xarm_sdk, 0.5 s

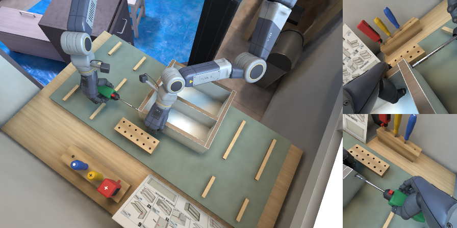R 588 -182 118, -40 22 -89, 91 3 -40, 36, tips 15 19 125, 20 69 125, 4 70 125, -13 69 122, -28 66 109. L 592 31 64, -4 0 -100, -100 1 4, 10, tips 15 -29 124, 22 -54 125, 3 -55 125, -13 -55 121, -28 -53 110. Base. Camera 798 170 840, -34 -12 -93, -49 87 7
right.set_servo_cartesian([588.5, -182.0, 117.5, -155.6, -12.5, 86.5])
right.set_gripper_position(316)
right.move_thumb(15.0, 18.9, 125.0)
right.move_index(19.9, 69.5, 125.3)
right.move_middle(3.8, 69.6, 124.9)
right.move_ring(-12.5, 69.0, 121.7)
right.move_little(-27.9, 66.5, 109.0)
left.set_servo_cartesian([592.2, 31.4, 64.1, 177.7, 0.2, -90.5])
left.set_gripper_position(89)
left.move_thumb(14.7, -29.5, 123.9)
left.move_index(21.6, -54.3, 124.9)
left.move_middle(3.3, -54.8, 124.6)
left.move_ring(-12.6, -55.2, 121.0)
left.move_little(-28.3, -53.3, 109.6)
base.move(0.0, 0.0, 0.0)

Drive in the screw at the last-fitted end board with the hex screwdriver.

right.set_servo_cartesian([587.9, -175.9, 119.4, -154.5, -12.5, 86.3])
right.set_gripper_position(185)
right.move_thumb(23.0, 71.0, 99.9)
right.move_index(19.9, 44.1, 116.5)
right.move_middle(4.7, 54.1, 119.0)
right.move_ring(-12.1, 63.9, 120.7)
right.move_little(-25.9, 63.5, 109.0)
left.set_servo_cartesian([589.4, 30.1, 59.8, 176.7, 0.2, -90.0])
left.set_gripper_position(0)
left.move_thumb(18.5, -60.7, 111.7)
left.move_index(19.8, -35.8, 116.1)
left.move_middle(4.3, -46.8, 120.6)
left.move_ring(-12.6, -53.2, 120.0)
left.move_little(-25.6, -49.4, 108.3)
base.move(0.1, 0.0, 0.0)
